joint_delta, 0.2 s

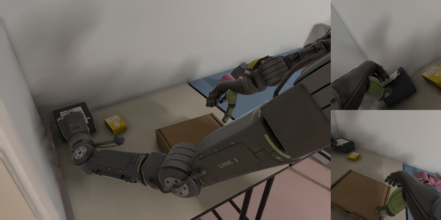R joints 62 19 -91 113 19 -81 112, 428 60 122, 7 36 -93, 99 -13 3, 75, tips 15 2 124, 21 92 125, 4 92 125, -13 92 122, -27 91 108. L joints 33 18 29 38 106 -37 -113, 672 461 77, 79 -2 -61, -61 3 -79, 21, tips 15 -28 124, 21 -64 125, 4 -65 125, -12 -64 122, -28 -67 109. Torso joints 438. Base. Camera -68 534 616, 71 -40 -59, -51 -86 -3

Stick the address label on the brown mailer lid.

R500500500500500500500501t500500500i500500500m500500500r500500500l499502499 L500500500500500500500493t500498500i500505500m500504500r500506500l500505500
